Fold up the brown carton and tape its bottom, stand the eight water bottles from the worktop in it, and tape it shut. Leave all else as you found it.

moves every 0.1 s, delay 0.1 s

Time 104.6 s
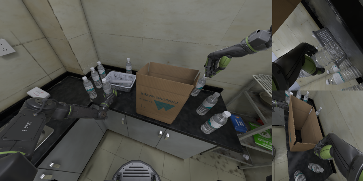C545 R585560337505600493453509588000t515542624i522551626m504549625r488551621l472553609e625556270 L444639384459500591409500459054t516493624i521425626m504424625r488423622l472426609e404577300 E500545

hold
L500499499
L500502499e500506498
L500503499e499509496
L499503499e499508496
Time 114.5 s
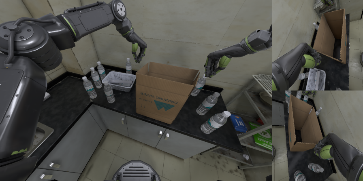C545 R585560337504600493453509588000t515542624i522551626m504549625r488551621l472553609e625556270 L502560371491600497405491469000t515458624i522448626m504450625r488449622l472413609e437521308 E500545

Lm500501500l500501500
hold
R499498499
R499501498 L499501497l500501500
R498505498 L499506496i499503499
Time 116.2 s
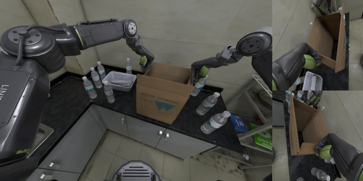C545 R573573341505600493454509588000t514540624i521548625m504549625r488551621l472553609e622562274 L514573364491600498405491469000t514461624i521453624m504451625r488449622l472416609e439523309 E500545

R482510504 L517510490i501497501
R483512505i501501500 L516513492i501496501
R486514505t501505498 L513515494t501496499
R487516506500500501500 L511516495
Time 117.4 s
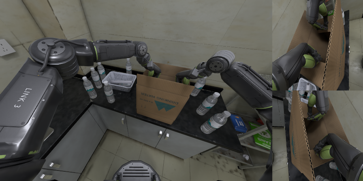C545 R563592344504600493453508588000t513546622i521549625m504550625r488550621l472553609e621570274 L523593361492600498405491469000t514450620i522453624m505451624r488450621l472420609e443531312 E500545

R507516489t507529482i498481490m501490494 L486515497i497520489l501503500
R508513489t506525487i498483492m499491495r500497499 L485514497l501503500
R506508492t505520491i498486494m498492496l500499500 L489508498t507471481m502511494r501505498l500503500
R501501497t503512495i498491496m498494497r500501500 L496501499t505478486i498515492m501508495r501505498
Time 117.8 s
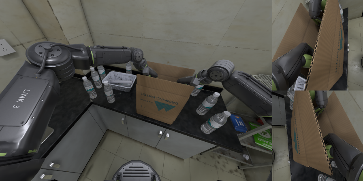C545 R566598341504600493453508588000t514548621i523549625m505551626r488548620l473554609e624570269 L519599360491600498405491470000t513448620i521453624m503451624r487448622l473423609e439533313 E500545

R497492503t501501499i497499499m500497498r500502501l500499500 L503493500t504486491i499510495m502506497r501504498
R493484509t500494501i497503501m500499499r500502501 L510484501t503494496i500506498m502503499r500502499l500501500e513494499
R491478510i500502501r500501501 L513477501t501503500i500501500m502501500r500499500e516491498
R492474509t501495501m500499500 L511474501t498510503i498495502m500500501r499498501e515492498
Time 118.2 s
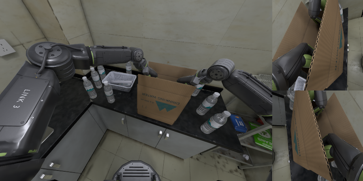C545 R565595343504600492453509588000t512548621i522548625m504552625r488550621l473553609e621570274 L522595360491600498405491469000t515447619i524454624m503451625r488451620l472425609e443530312 E500545

R494472505 L507472500t498509503i499497501e510492497
R498473500i501502501 L500473500t498509502i500498501e505491497
R501477498t501496501m500499500 L496477499i501498501
R502483497t500496501 L495484499
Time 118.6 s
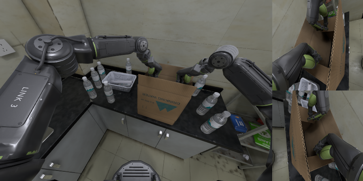C545 R563584345504600493453508588000t513547621i523549625m503551626r488550622l473552609e619566278 L524584361491600498405491469000t514450618i523452625m503452625r487450621l472425609e444526311 E500545

R501490497t500496501 L496490499t498508502i501497501m500499500
Rt500496501i501502501 L498495499t497508502i502496501
hold
Lt497508502
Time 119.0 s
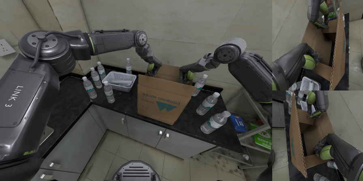C545 R564580345504600493453508588000t513545621i524551626m503551626r488550622l473552609e619566279 L523581361491600498405491469000t514450618i524453625m503452624r487450621l472425609e444525310 E500545

Lt496508502
R499496498 L498496498t496508502
R501490497 L497491499i501498501m500498501
R506483495 L494483500
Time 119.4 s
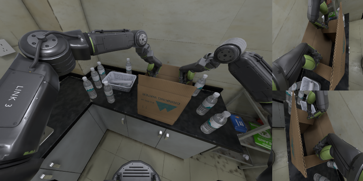C545 R564580344504600493453508588000t513544621i524550626m503551626r488550622l473552609e619565279 L523580361491600498405491469000t515453618i526448626m503453624r487450621l472425609e444525310 E500545

R512477492i499500500 L489477502500501499500t495514503i500498501m500496502l500505500
R519476489500501499500 L481477505i499499500
R527481487 L472481509i498500500l500505500e490497499
R533488486t499499501 L466487513t500505501i498500500l500505500e488499499
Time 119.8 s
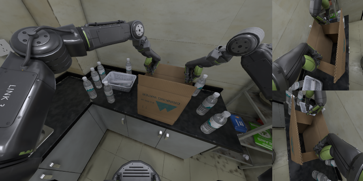C545 R571571341504600493454509588000t513544621i523550626m503551626r488550622l473552609e622561275 L517571363492600498405492470001t510465620i525449626m504449626r487450621l472430609e440523309 E500545

R538492484 L462492515t501502501i499499500l500505500e485503500
R537496487501500501500 L462497511500500499500t502505502i499501500m500501500l501507500e480506500
R532500493504500503500 L466501504501500496500t503488497i498509497m501505497l501514500e472507498
R525505502508500504500m500499499 L471505495503500492500t505471488i497516492m501509494e461509495
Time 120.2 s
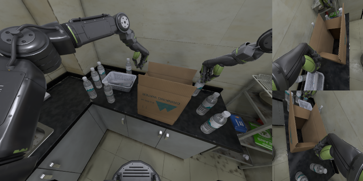C545 R587569336503600494454507589000t513544622i523550626m503551626r488550622l473552609e628559261 L502569369494600498405493470004t512469622i523450626m504450626r487450621l472437609e429524308 E500545

R518510511512500506500t499499500i500499499 L478509485504500487500t507462480i497521488m501511493e451512490
R511514515513500507500 L485514479504500485500t506473485i499516490m501508495e453514488
R507517516512500507500 L490517479504500486500t505483491i501511494m500506497e460517488
R503519513510501505500 L496519482503500490500t503491496i502507498m498505498e473520493
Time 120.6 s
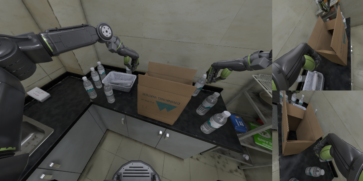C545 R594574341494599510454488588000t512543622i522548625m503551626r488550622l473552609e632558250 L495574363512599504405513470000t512456618i519455623m506451624r487450621l473448609e410529304 E500545

R498521509506501503500 L501521487502500494500t503499499i503503500m498502499e486517498
R493522506503500501500 L505522492t502506502i503499501m500500501e496511501
R491523504 L507523495500500499500t500510503i500494502m500498501e502510504
R489521503 L508521495e505508505
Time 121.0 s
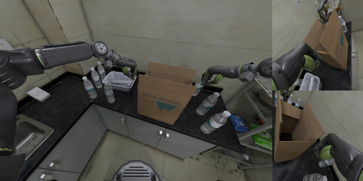C545 R593583346491598518455480587000t512543622i522548625m503551626r488550622l473552609e632559248 L496583359520598507407521471000t512460619i523453625m503451625r487450621l473448609e406535303 E500545

R488517502 L508517494t501498500i499501500m500501499e506506505
R488511502 L509511494t504478492i498511495m501507497e506503504
R489505502 L509506495t506465482i497519490m501511494e507500504
R490501502 L507502495t505471484i497515491
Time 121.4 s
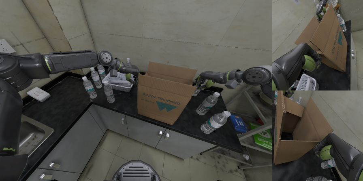C545 R589590348491598518455479587000t512543622i522548625m503551625r488550622l473552609e632562250 L500590357520598506407521471000t513457619i524456624m503452624r487450621l473448609e408536305 E500545

R492499502 L506499496t504484491i497509495m502506496
R493499501 L505499496t503493496i501506497m502504497
R494499500m501499500 L504499497t503501499i503501500m503503498
Lt502508502i503495502m502502499
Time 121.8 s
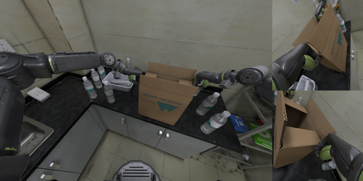C545 R586591349491598518455479587000t512543622i522547624m503550625r488550622l473552609e631563252 L503591356520598506407521471000t512454618i522457622m502450625r487449621l473448609e409535305 E500545

Lt499513503i501491503m501500500
R499499498m500499499 L499498499t499512503m500499501
R502498497 L496498500i502493503
R505496496 L492496502t501497499i501499501m500502499
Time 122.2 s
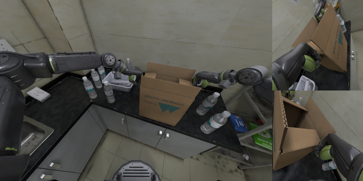C545 R586591349491598518455479587000t512542622i522547624m504550626r488550622l473552609e631563251 L503591356520598506407521471000t512465620i523452624m504450625r487449621l473448609e409536305 E500545

R509492495 L489492503t504477491i498511495m501507496
R511485494 L487485503t506464482i496521489m501510494
R511476494 L487477503t505470484m501509495
R510468495 L488469503t504480490i498511495m501508496
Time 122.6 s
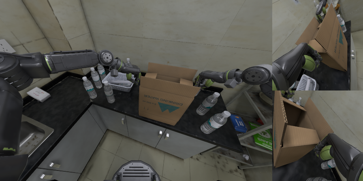C545 R590586347491598518455479587000t512542622i522547625m504551626r488550622l473552609e632560249 L499586358520598506407521471000t513455618i521456623m503451624r487449621l473448609e406535303 E500545

R507463496 L491464502t503488494i501508497m502507497e500486496
R503461497i501503501 L494462501t503496497i504504499m501505497e503483496
R501460498e497498516 L497460500t502504500i502499500m500503498e505483497
R499465499 L499465499t500512503i500492503m500501500e505487498
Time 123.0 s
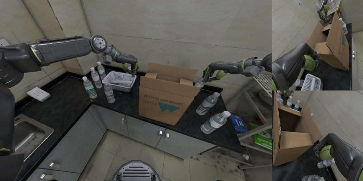C545 R593571346491598519455479587000t512543622i523548625m504551626r488550622l473552609e631559253 L496571359520598506407521471000t512456618i524457623m504450625r487449621l473448609e406528301 E500545

R498473499t499500500 L499473499t500511503i500492503e505490499
R499485499 L499486499
R499493499i500501500 L499494499t501496499i499502499m500502499
Lt503477491i498513494m501506496
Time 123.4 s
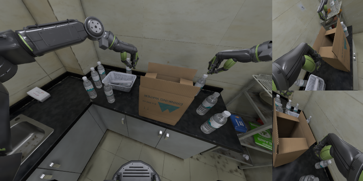C545 R593561346491598518455479587000t512543622i523548625m504551626r488550622l473552609e630558256 L496562359520598506407521471002t512466621i523449626m504451625r487449621l473448609e407525301 E500545

Lt506464482i497520489m501510494
Lt505472485i496514492
Lt503483492i497508496m500508496e500506503
Lt503491496i501505499m499507497e499514505
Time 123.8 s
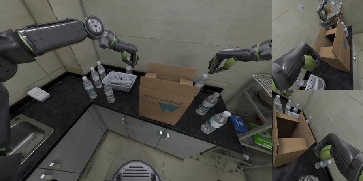C545 R593561346491598518455479587000t512542622i522547625m504551626r488550622l473552609e630558256 L496561359520598506407521471000t511455618i519456623m505450625r487449621l473448609e407526301 E500545

Lt504499499i504500501m499504498e499520507
L499499499t503507502i505497502m500502499e501522508
Ri500502501 Lt501512503i502493503m500501500e502523508
L499499498e503525508
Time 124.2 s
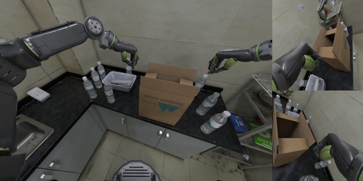C545 R593562346491598518455479587000t512542622i522547625m504551626r488550622l473552609e630558256 L496562359520598506407521470000t512458619i523455624m504450625r487449621l473448609e407535304 E500545

Lt501506502i500497501e504526508
Lt503486496i498508497m501504497e505525507
Lt504474490i496515493m501507496e506522506
R494499501500498500500 L502500496500498500500t503485495i498506497m500499499r500495501l499495501e505514504
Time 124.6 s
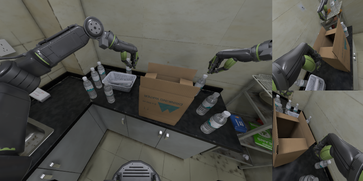C545 R593562346491598518455479587000t512543622i522549625m504551626r488550622l473552609e630558256 L496562359520598506407521470000t514460620i523454624m504452624r487449621l473448609e408546306 E500545

R488498505499496499500 L507500491500495500500t501510502i500486502m500488501r500483502l497484502
R478497511499493499500i500499500 L515500483501491499500t500528504i503468504m499471501r499473501l499477501
R469496517499490498500 L521501477501486499500t500531504i501472502m500474502r501480499l501478499
R463497520498487498500i499499500 L524502473500483499500i499479499m500483500l501488499
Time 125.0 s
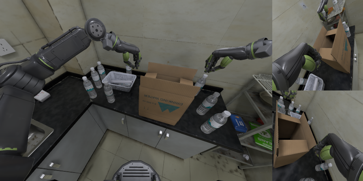C545 R587561350490598516448481583000t512543622i523549625m504551626r488550622l473552609e626560267 L501562354520598509410522461028t514474622i524432628m504431626r487428623l471428611e408545306 E500545

R460496521498486498500 L526502472500482499500t501508501m500493500r501494499l501492499
R460496521498486498500 L528502471500481499500i498496499m500497499l501496499
R461496520498486498500 L529502470501481499500
R461497521499486498500 L528502470501481499500
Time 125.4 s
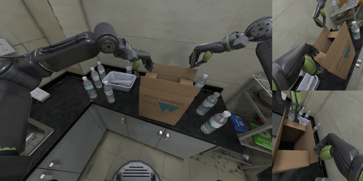C545 R571560359490599511431485571000t512543622i522548625m504551626r488550622l473552609e615560286 L513563343517597515425523438053t514488624i522419626m504420625r488419622l472417609e414537307 E500545

R461497521499487498500 L526502471501481499500t501499500i499501499
R462499523499487498500 L522503471502482498500
R464502525500486499500 L518504471503483497500
R468507525501487501500 L512506472504484496500
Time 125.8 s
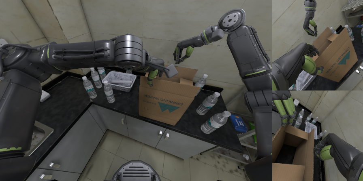C545 R555560370491599506418489556000t512543622i522548625m504551626r488550622l473552609e599556300 L523565331514596522444526421052t515487624i521420625m504420625r488419622l473417609e428531310 E500545

R474512522502490502500 L507508475505487496500
R483517515502493501500 L503511483504491497500
R490521506501496501500 L502514492502495499500
R494523500e501511499 L501515497501498500500e507504502
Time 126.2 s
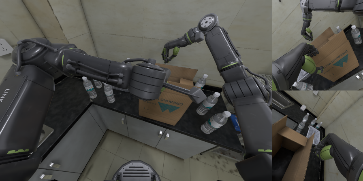C545 R546566378488599506411487543000t512543622i522548625m504551626r488550622l473552609e591558305 L527569323514594531460534415052t515487624i521420625m504420625r488419622l473417609e438530312 E500545

R497522497 L500515500
R498518496 L500511501
R498512497 L499507501
R499505498 L498503500
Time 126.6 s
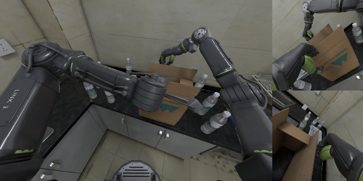C545 R544576378487599506411486543000t512543622i522548625m504551626r488550622l473552609e593563303 L527575323514594532461534415052t515487624i521420625m504420625r488419622l473417609e438532312 E500545

hold
hold
R498498497 L500499501
R497499496 L500498504
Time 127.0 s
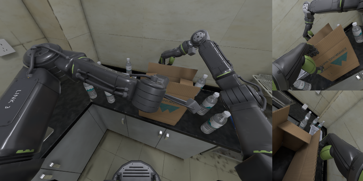C545 R544577378487599506411486543000t512543622i522548625m504551626r488550622l473552609e593564303 L527576323514594531461534415052t515487624i521420625m504420625r488419622l473417609e438533312 E500545

R497499496500499500500 L501498507
R497499496 L501498510500500499500
L501498512
L500499514
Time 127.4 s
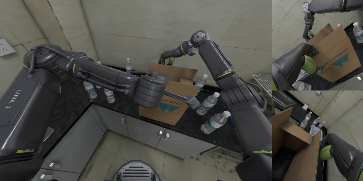C545 R544577377487599506410486542000t512543622i522548625m504551626r488550622l473552609e594564303 L528575327514594531461534415051t515487624i521420625m504422625r488419622l473417609e437534313 E500545

L501500514m500497501
R498499498 L501502514m500495501
L500504514
L500506515499499500500m499492502e499504501
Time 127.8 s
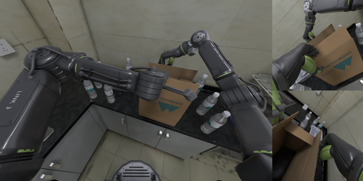C545 R544577377487599506411486542000t512542622i521548625m504551626r488550622l473552609e594564303 L529575333515594532460535415050t515487624i521420625m505425624r488419622l473417609e437535313 E500545

L500508515m498491502e500504501
L500511515i500499501m498490502
L499514515i501497501m498488501
R495498495499499500500 L498517515i501495501m497486501
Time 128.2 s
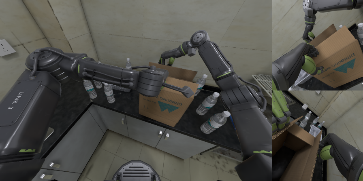C545 R545577378488599507411486543000t512542622i521549625m504551626r488550622l473552609e593564303 L531577337516593533460536416047t515487624i521424625m505427625r488421621l473417609e437537314 E500545

L497520516i501493501m497483502
L497525516i501491501m496481502r499495501
R493498493 L496529516i501490502m496479503
R499500501500500500500i501497499 L499500501500500500500t500498501i501491502m496481503r499496502l500503500
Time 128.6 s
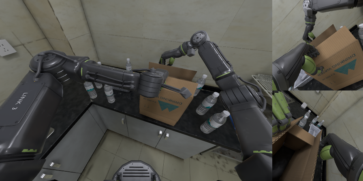C545 R546578380489599508411486544000t512543622i520551626m504551626r488550622l473552609e593564305 L532578340518591537460541418045t515487624i521426624m505427624r488422621l473417609e437539315 E500545

Li501490502m495481503
Lr500501500
L499504503t500499500r500502499
Lr500502499
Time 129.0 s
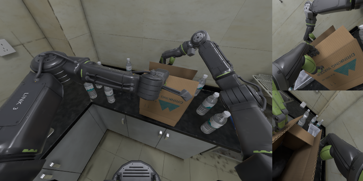C545 R546577380489599509412486545000t511542622i521549625m504551626r488550622l473552609e594564303 L532577338518591538460542419049t515485625i521421626m503420625r487420622l472420609e438538314 E500545

Lm498488502
Li501495500
Lt500495500i500503500m500497502r500505500l500505500
L498502502i500506500m501503501
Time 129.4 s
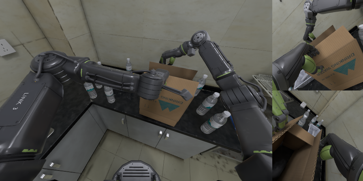C545 R546577380489599509412486545000t511542622i521549625m504551626r488550622l473552609e594564303 L532577338518591537460541418048t515484625i521422626m503421625r487421621l472420609e438538314 E500545

L498503499t500495499i500507499m501504500r500505500l500505500
L496503495t500496500i500507499m501505500r500505500l500505500
R499499499 L495502491t500496500i500506500m500505500r500505500l500505500
R501496501 L495500489i500504500m500504500r500505500l500505500
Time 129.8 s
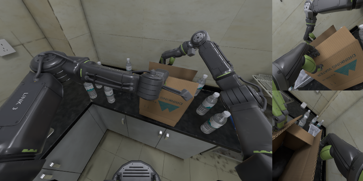C545 R546577379488599508411486544000t511542622i521548625m504551626r488550622l473552609e594564303 L531577337518591537460541418033t515478624i521431625m504429625r487428621l472427609e437538314 E500545

R502492503 L495497488t500496500i500505500m500504501r500505500l500505500e497495499
R503484504 L494491488t499496500i500506500m500504501r500505500l500505500e496491498
R504477504 L493483490t499495500i500505500m500504500r500505500l500505500e495489497
R505472500 L492475492t500495500i500505500m500506500r500505500l500505500e492486496
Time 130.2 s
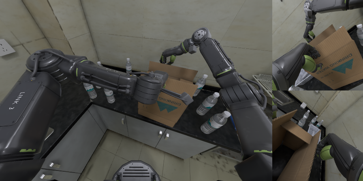C545 R547573381488599508411486544000t511542622i521548625m504551626r488550622l473552609e591559304 L529575332517592536460540418022t515473625i521437626m504436626r487435621l472434609e435535313 E500545

R506470495500502499500 L492471496499501501500t500495500i500505500m500505500r500505500l500505500e490485495
R510472487499505498500 L493473502497504502500t500495500i500505500m500505500r500505500l500505500e487487494
R514479478498508498500 L494478508495507504500t500495500i500506500m500505500r500505500l500505500
R517484470497511498500 L496483514493510505500t500495500i500506500m500505500r500505500l500505500
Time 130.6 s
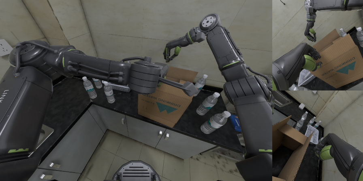C545 R551561378490599507413488549000t511542622i521548625m504551626r488550622l473552609e596554303 L526564332517593533456537418010t515467625i521443626m504442625r487441621l472440609e431529310 E500545

R518489465496513497500 L497488518491512506500t500495500i500506500m500505500r500505500l501505500
R518493463495514497500 L497490520491513506500t500495500m500505500r500505500l501504500
R517496463495515496500 L497491521491514506500t500495500
R515500463495516496500 L497493521491514507500m500501499
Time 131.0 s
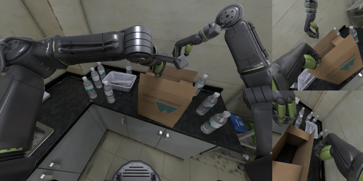C545 R559558363496600503425495565000t511542622i521548625m504551626r488550622l473552609e608556293 L525559340512598517439521424000t515461625i521449626m504448626r487448622l473446609e428529310 E500545

R513503465494515496500 L498496520493514507500t501488496i499506497m500504498
R512506466494515496500 L499499520494515507500t502478490i499512494m500506497
R510506468494515496500 L498502520495516507500t504468483i498518491m501509496
R507505476496511497500e512498485 L498504519496516507500t503478489i498514494m501505497
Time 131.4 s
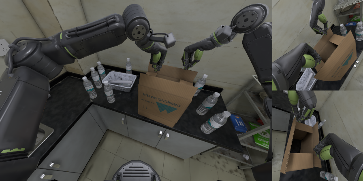C545 R565560348502600496442504581000t511542622i521548625m504551626r488550622l473552609e616556284 L524559349504600504422506437000t514456623i522449625m504451624r487449622l473447609e433532312 E500545

R505503484497507497500e508496490 L499505519497516507500t502489495i498509497m500503499
R502501491498504498500 L499505519497515507500t501498499i500505499m499500500
L499506518496514506500t501502500i502503499m499499500
L499502513497511504500
